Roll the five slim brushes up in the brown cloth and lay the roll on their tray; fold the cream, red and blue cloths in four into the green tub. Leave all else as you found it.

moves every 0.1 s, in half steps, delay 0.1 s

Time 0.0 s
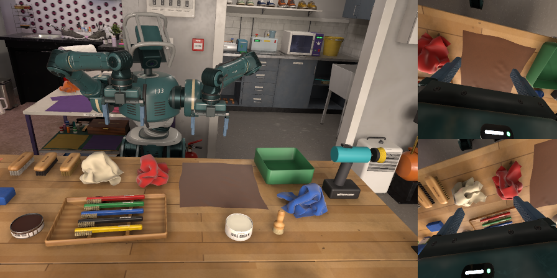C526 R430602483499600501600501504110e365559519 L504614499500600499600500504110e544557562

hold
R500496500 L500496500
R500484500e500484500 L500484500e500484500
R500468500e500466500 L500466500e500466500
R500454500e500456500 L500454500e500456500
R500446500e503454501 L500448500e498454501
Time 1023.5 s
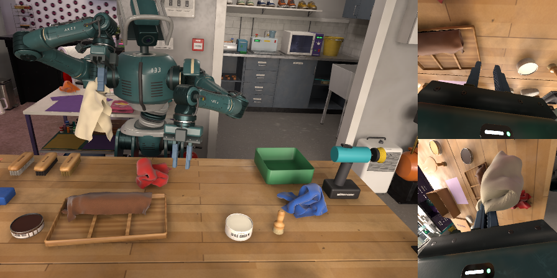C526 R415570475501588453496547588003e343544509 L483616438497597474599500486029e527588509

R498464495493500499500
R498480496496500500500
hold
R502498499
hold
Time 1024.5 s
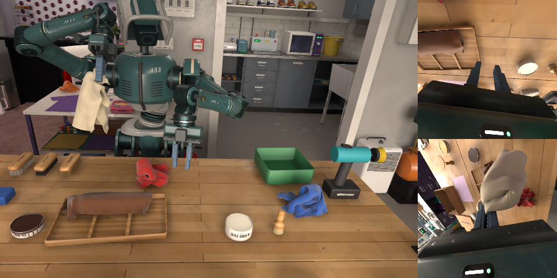C526 R415563474502586450497550586003e343540511 L483616438497597474599500486029e527588509

hold
hold
hold
B500502500
B500506500
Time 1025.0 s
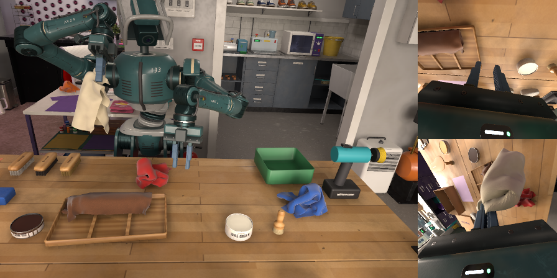C526 R415563474502586450497550586003e343540511 L483616438497597474599500486029e527588509

B500511500
R503500501 B500515500
B500519500
B500522500
B500526500
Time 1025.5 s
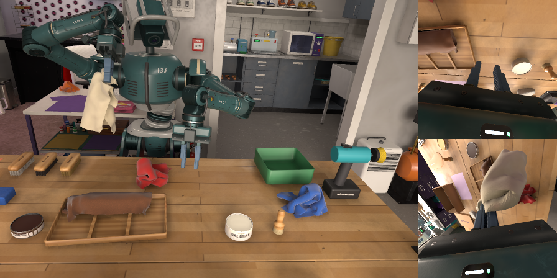C526 R422563474502586450497550586003e350540511 L491616438497597474599500486029e534588510

B500529500
B500531499
R500500500 B499533499
B499535500
B500536500
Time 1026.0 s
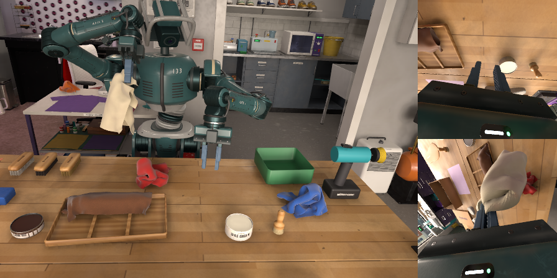C526 R437563475502587450497550586003e366540512 L505616439497597474599500486029e550588510

B500537500
B500538500
B500538500
B500537499
B500535499
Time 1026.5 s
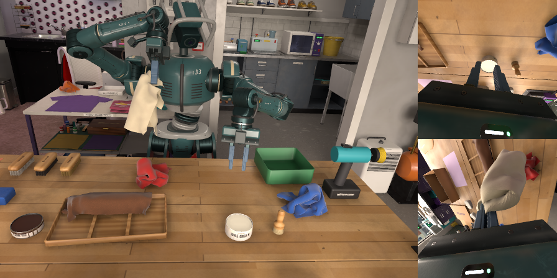C526 R460563476502586450497550586003e386540513 L528616440497597474599500486029e570588511

B500534500
B499532500
B499530500
B500528500
B500525500
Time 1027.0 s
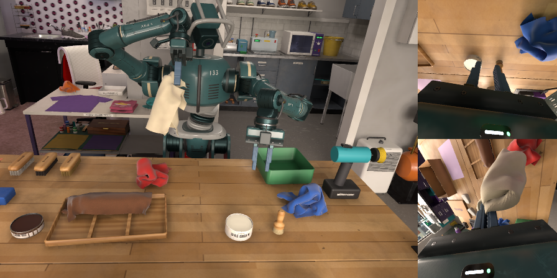C526 R478563477501586450497550586003e404540514 L546616441497597474599500486029e589588512

B500521500
B500517500
B500513499
B500509499
B500505500
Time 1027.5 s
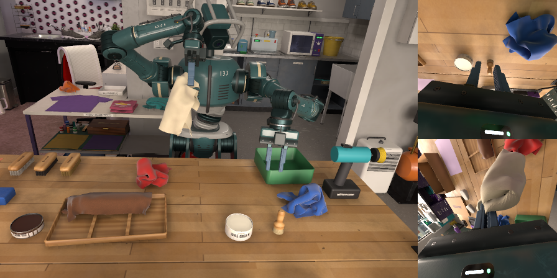C526 R487563477501586450497550586003e415540514 L555616441496597474599500486029e600588512

hold
hold
hold
hold
hold
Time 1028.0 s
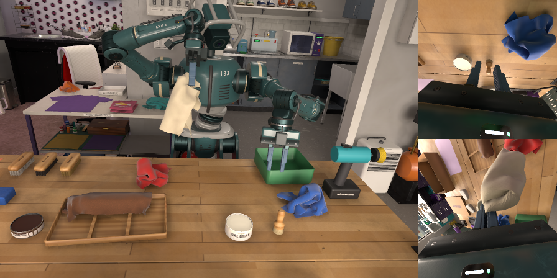C526 R488563477501586450497550586003e416540514 L556616441497597474599500486029e601588512

hold
hold
hold
hold
hold
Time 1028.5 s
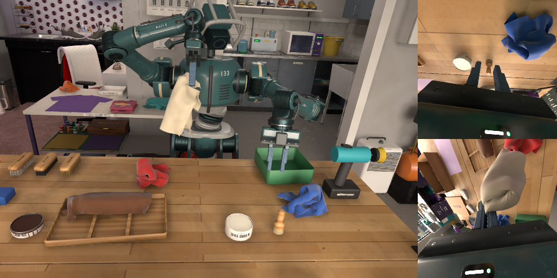C526 R488563477501586450497550586003e417540514 L556616441497597474599500486029e601588512

hold
hold
hold
hold
hold
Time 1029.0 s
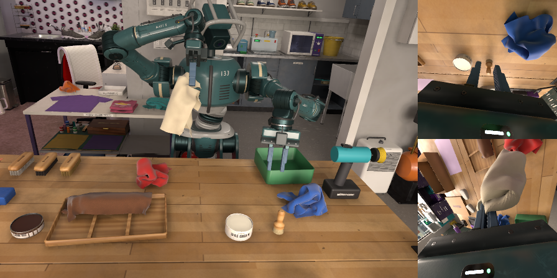C526 R488563477501586450497550586003e417540514 L556616441497597474599500486029e601588512

hold
hold
R500496500 L500496500
R500484500e500484500 L500484500e500484500
R500470500e500468500 L500470500e500468500
R500456500e500458500 L500456500e500458500
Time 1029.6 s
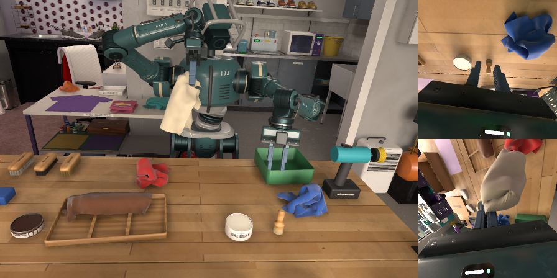C526 R488562477501587450497550586003e417539514 L556614441497597474599500486029e601586512

R500448500e503454501 L500448500e499454498
R500450500e503454501 L500448500e499454498
R500454500e500458500 L500456500e500456500
R500460500e500460500 L500462500e500460500
R500464500e500460500 L500462500e500462500
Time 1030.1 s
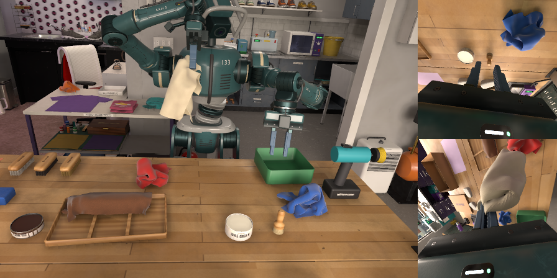C526 R488549477501586450497550586003e417526514 L556601441496597474599500486029e601574512

R500462500e500460500 L500460500e500460500
R500460500e500460500 L500462500e500460500
R500470500e497464499 L500470500e501466502
R500486500e497478497 L500486500e503480501
hold
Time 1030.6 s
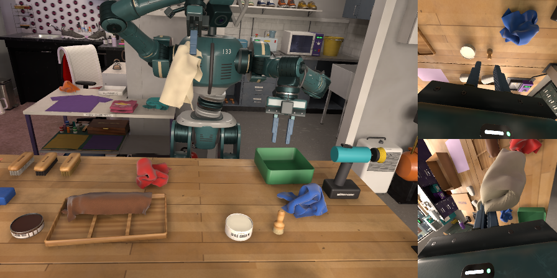C526 R488539477501586450497550586003e417516514 L556591441497597474599500486029e601563512

hold
hold
hold
hold
hold
L497496503498506505503
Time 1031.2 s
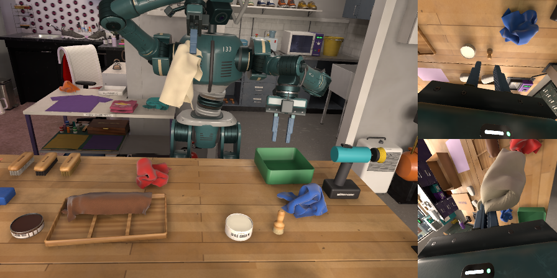C526 R488538477501586450497550586003e416515514 L556591441497597474599500486029e601563512

L492492508496510511500
L492490512496514515500
L490488513496516517500
L490486513495518518500
L487486515494520520500
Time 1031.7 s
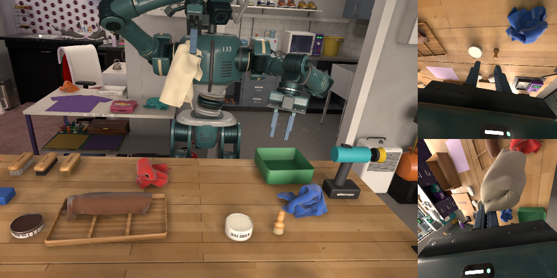C526 R488538477502586450497550586003e416515514 L554589443484595472597509476032e605564515

L488484516494522522500
L486484517493524523500
L484482518493524525500
L482482519493524525503
L482482519492524526500
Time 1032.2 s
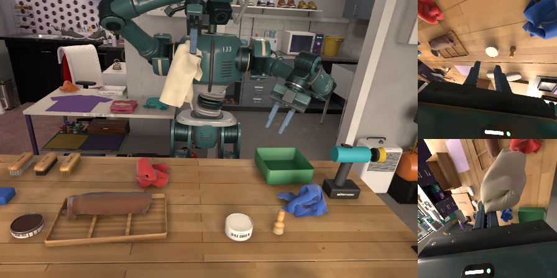C526 R488538477502586450497550586003e416515514 L550584448459587472586526455032e610569520

L482482519492524526500
L482482519492524526500
L481482517491524524500
L479482518491522524500
L479482518491520524500
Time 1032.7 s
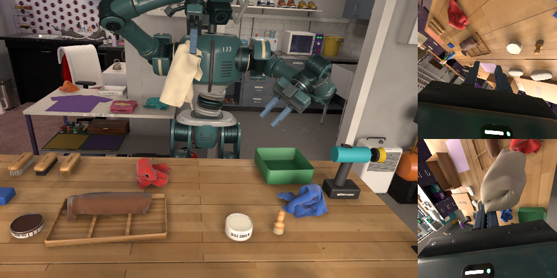C526 R488538477501586450497550586003e416515514 L545579453434572478565539435035e613574524

L479484518492518521500
L479482518491518519500
L477482517489516520500
L475484518487514521503
L471482519485512520500e503518512
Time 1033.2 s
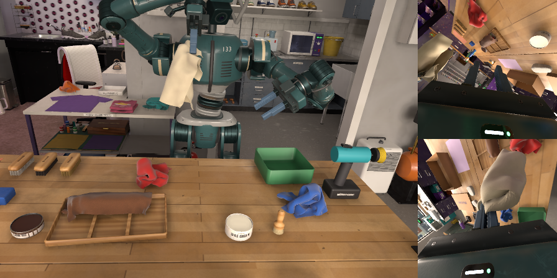C526 R488538477501586450497550586003e416515514 L539575458418555485544543421035e613580526

L469480518483510521500
L465480520482510523500
L462480519480510524500
L462480519477510523500
L461480520477510523500
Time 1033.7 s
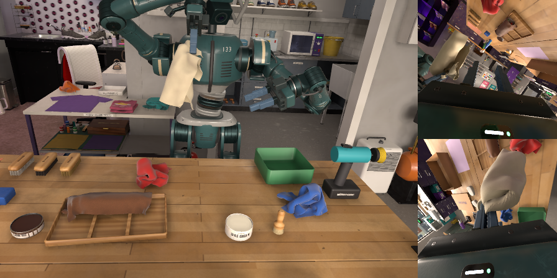C526 R488538477501587450497550586003e417515514 L530569463407535486527536411038e612587529

L461480520478508525500
L462480519478508525500
L463480516477506523500
L463480516477506523500
L463482516479506522500
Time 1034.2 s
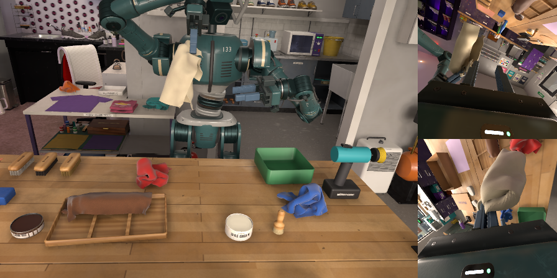C526 R488538477501586450497550586003e417515514 L520564468401510489513520403038e606597530

L467484514482506519503
L471486513483506516500
L474486511485504515500
L478488510489504514500
L484492509490504511500
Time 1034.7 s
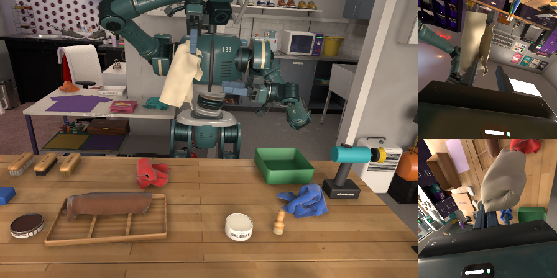C526 R488538477501586450497550586003e417515514 L511559472401491494506504400041e596605530

L492496506
hold
hold
hold
L489498500500500504495
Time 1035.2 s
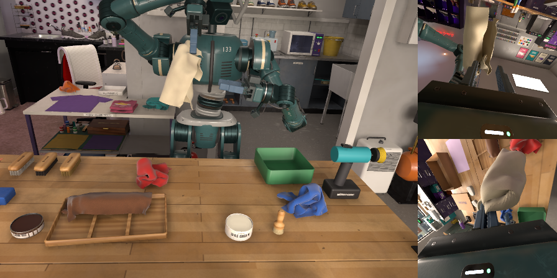C526 R488538477501586450497550586003e417515514 L509558473401486496504500400041e593607530

L479494503500500509490
L473494503500500511500
L469492505499500513495
L467492504499500513500
L466490502500500509500e477506493
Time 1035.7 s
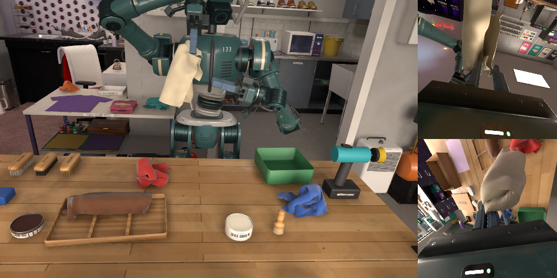C526 R488538477501586450497550586003e417515514 L502557474403477496504500400026e588610530

L467490499500500504500e482498488
L464490498e479496487
L464490498501500502500e477496488
L464490498501500502496e479496487
L469492498e482496488
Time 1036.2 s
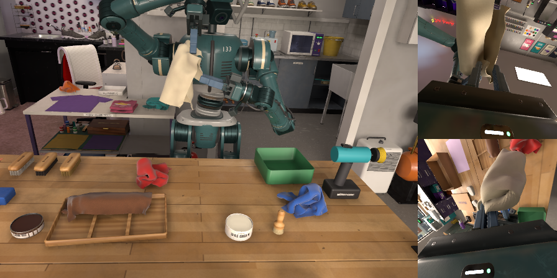C526 R488538477501586450497550586003e417515514 L493554473404473497503500400026e581610528

L476494500e485498491
L487496501501500502500e491500495
Le499500498
L500500500
hold
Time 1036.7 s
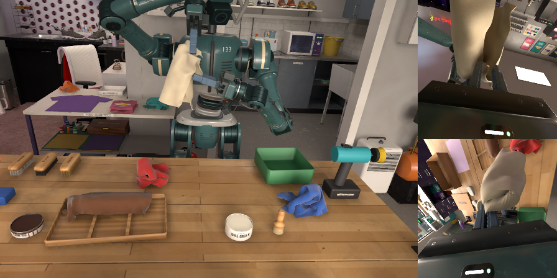C526 R488538477501587450497550586003e417515514 L488553473404472497503500400022e578610526

hold
hold
hold
L500500500500500500478
hold
hold
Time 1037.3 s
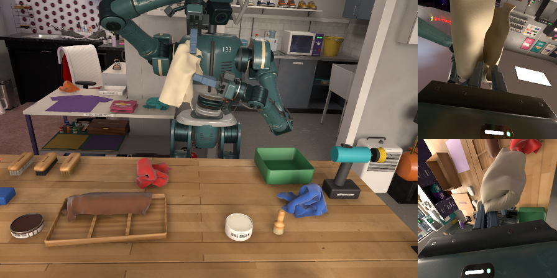C526 R488538477501586450497550586003e417515514 L488553473404472497503500400015e578610526

hold
hold
hold
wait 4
R500500500500500500537
hold
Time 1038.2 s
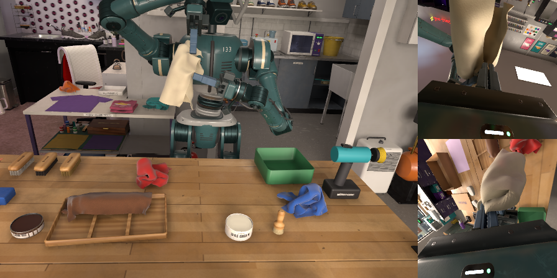C526 R488538477501586450497550586003e417515514 L488553473404472497503500400002e578610526

hold
hold
hold
hold
hold
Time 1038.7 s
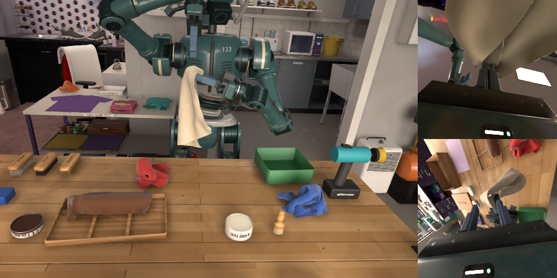C526 R488538477501587450497550586040e417515514 L488553473404472497503500400002e578610526

hold
hold
R496500500501498497500 L506498499499500492500
R489500500503496492500 L513498499497500484500
R485502500504494489500 L518498501496498480500
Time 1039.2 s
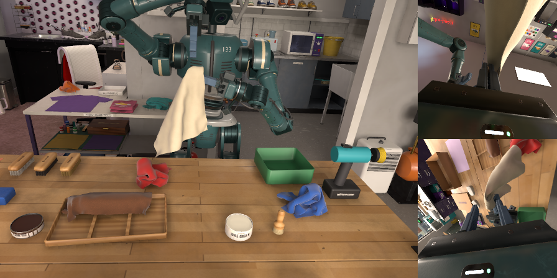C526 R488538477502587450497550587040e416515514 L489553473403474497504500400002e579609525

R484502498506494489500 L520498500497498477500
R481502497507494486500 L522496499495498474500
R479502498507492486500 L524496500496498471500
R478504499507490486500 L524496500495500469500
R478502499508492483500 L526496500494500467500
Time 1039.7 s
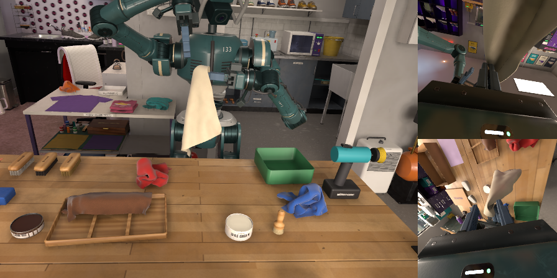C526 R483539477515588455497545589040e407521516 L494552473400497495505496400002e590598521

R479502498508492483500 L528496499494498466500
R479502498508492483500 L526494500496498465500
R479504498508492483500 L526494500496498467500
R479504498510492483500 L526496500494498467500
R482504499510494483500 L524494500494496467500
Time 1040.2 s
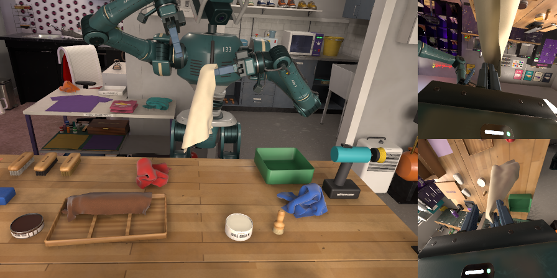C526 R477539476533587464496539592040e398529518 L502550473404528494504490401002e598583516

R484504498508494483500 L523494498495496469500
R486506497508494483500 L522496499495496469500
R486510497508496483500 L520496500495496469500
R487516499510498483500 L520494500497494469500
R488522499510496483500 L520494500497494469500
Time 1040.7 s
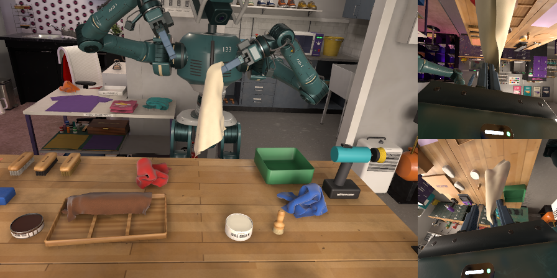C526 R473541476548583473497532595040e391536521 L508549473417555488504484401002e600569512

R488526499510496483500e476528519 L519494498494494467500e495444493
R488530497511496480500e475528522 L519496498494494467500e495444493
R488534497511496480500 L520494500494492467500
R488538497511496480500 L520494500494492467500
R490540498511496480500 L517494499494492467500
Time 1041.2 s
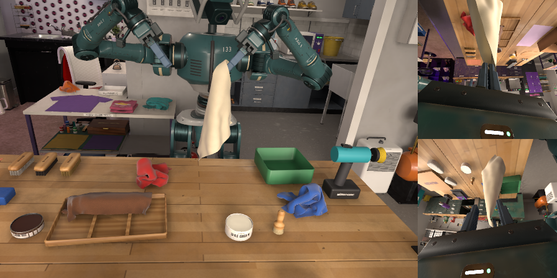C526 R469549475563576483499522597040e385545526 L513547473438576481504479402002e599554510

R490542498512498482500 L517494499494490467500
R489544496512498482500 L518494501494490467500
R490544498512496482500 L515494500494492467500e486448502
R490542498512496482500 L515496500495492469500e491440508
R490540498510498483500 L515494500494494472500e492440512
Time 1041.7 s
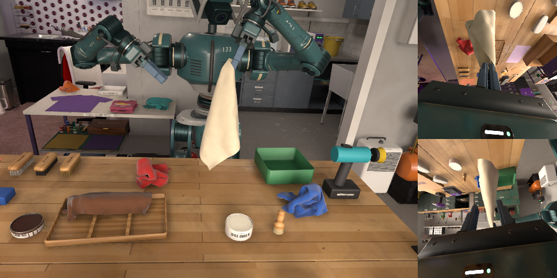C526 R467560474576564493499512599040e380554532 L518546473466590473505473404002e594541509

R492538497508498483500 L513494501495494474500e490448511
R492536497509498485500 L511496500496494476500e488450512
R495534498508498488500 L511498500495494478500e489452514
R495528498506498489500 L511496500496494480500e489458514
R496522500507498490500 L509496500497496484500e488466512
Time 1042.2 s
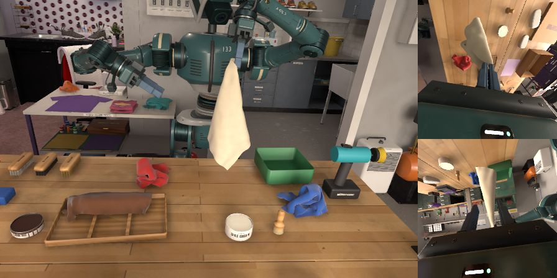C526 R464571474585552500498504600040e378561535 L522545473491594467504468405002e591526513

R496518500505498491500 L507496501499496487500e491474510
R497512499 L504498500499498492500
hold
hold
hold
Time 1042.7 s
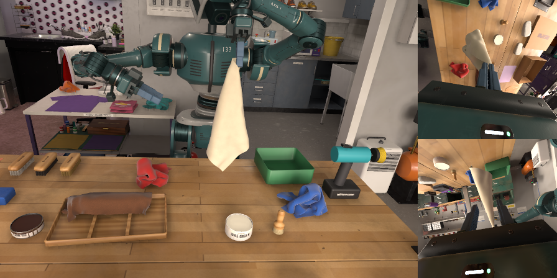C526 R463575473588547503497501600040e378563536 L523544473502594466503466406002e589520514

hold
hold
hold
hold
hold
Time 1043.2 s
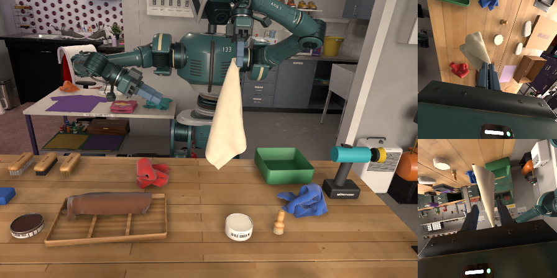C526 R463575473588547503497500600040e378563536 L523544473502594466503466406002e589520514

hold
hold
hold
hold
hold
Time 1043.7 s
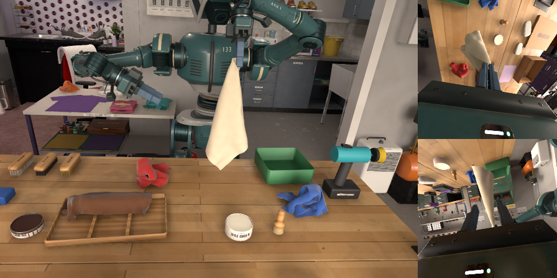C526 R464574473588547503497500600040e378563536 L523544473502594466503466406002e589520514

hold
hold
hold
hold
hold
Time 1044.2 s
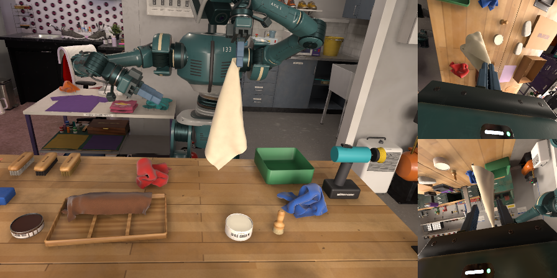C526 R464574473588547503497500600040e378563536 L523544473502594466503466406002e589520514

hold
hold
hold
hold
hold
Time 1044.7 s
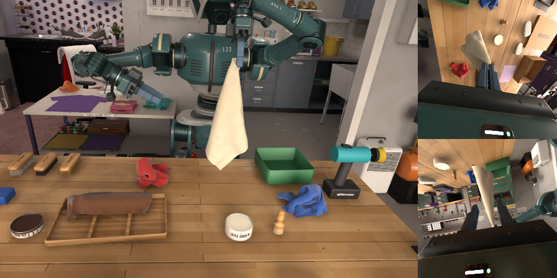C526 R464574473588547503497500600040e378563536 L523544473502594466503466406002e589520514

hold
hold
hold
hold
hold
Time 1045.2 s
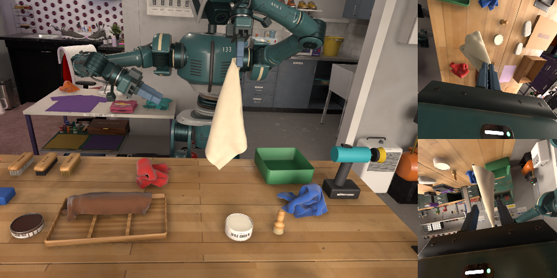C526 R464574473588547503497500600040e378563536 L523544473502594466503466406002e589520514

hold
hold
hold
hold
hold
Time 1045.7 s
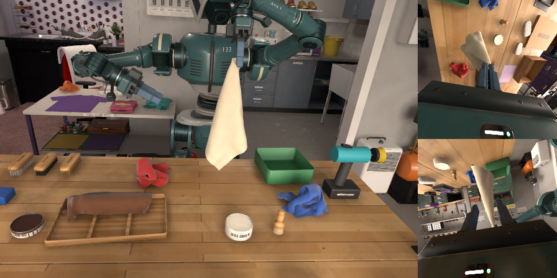C526 R464574473588547503497500600040e378563536 L523544473502594466503466406002e589520514

hold
hold
hold
hold
hold
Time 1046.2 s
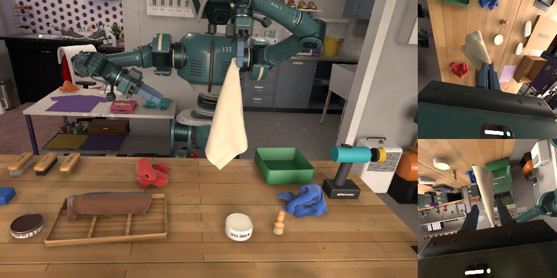C526 R464574473588547503497500600040e378563536 L523544473502594466503466406002e589520514

hold
hold
hold
hold
R509502500500500496497 L500500500500494500500e500492504
R516506502500500491500 L500500500500488500500e497484508
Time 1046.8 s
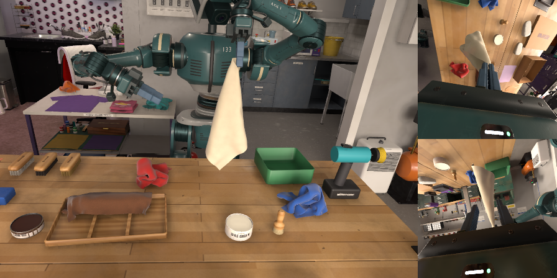C526 R464574473588547503497500600040e378563536 L523544473502594466503466406002e589520514

R521510504501502488500 L500500500498482501500e494476511
R526512504501502487500 L499500503500480500500e493472514
R530514504500502485500 L499500503500478500500
R533514505499502483496 L501500502500474500500
R535514504499502483500 L500500500500472500500e486478508
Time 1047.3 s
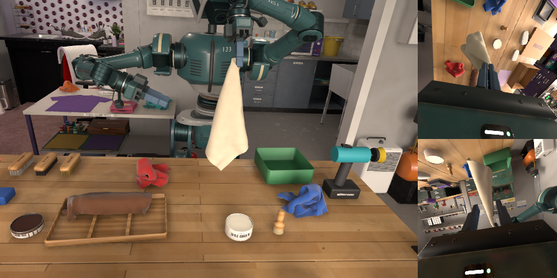C526 R470577474593537502498500600037e379567536 L523544473507594467519466408002e587515517

R535516504501502482500 L498500501500472500500e482470514
R536516506500502480500 L499498503500470500500
R537518505500502480497 L501498502500470500500
R538516503500502480500e516546497 L501500502500472500500
R537516504500502480500e519552498 L500500500500472500500e482482508
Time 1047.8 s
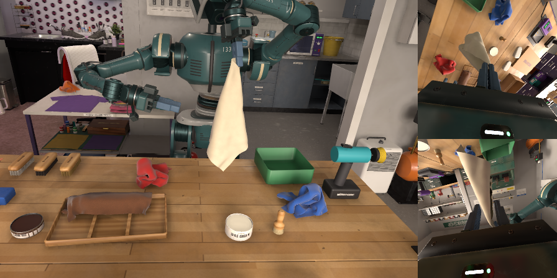C526 R480582476598520500500500600030e380574536 L523544474516594470543466416002e582510518

R533516505499502483500e522552499 L498500501500472500500
R531514506499500483497e523554503 L497500503500476500500e482480510
R530512504500500485500e526554504 L499500503500478500500
R528512503501502487500e524548505 L500500500500480500500
R521510502500502489500e520540506 L500500500500482500500
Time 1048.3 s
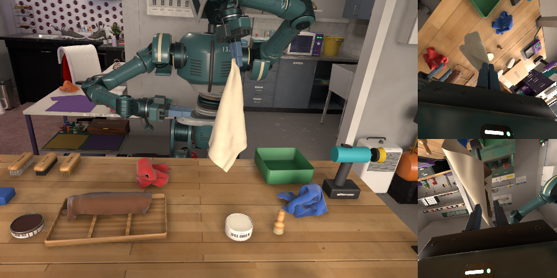C526 R489585477600503499501500600027e387589536 L523544474523594475562466429002e577506520

R516508502500502491500e518530505 L498500501500486500500
Re510516502
hold
hold
hold
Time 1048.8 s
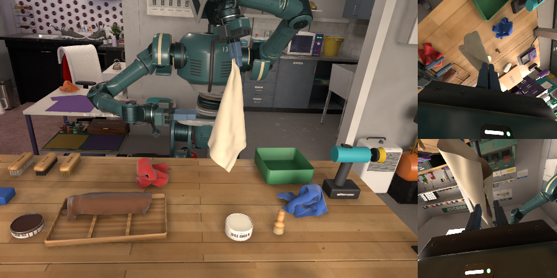C526 R492587477600497498502500600027e390595537 L523544474525594477569466436002e575505520

hold
hold
hold
hold
hold
hold
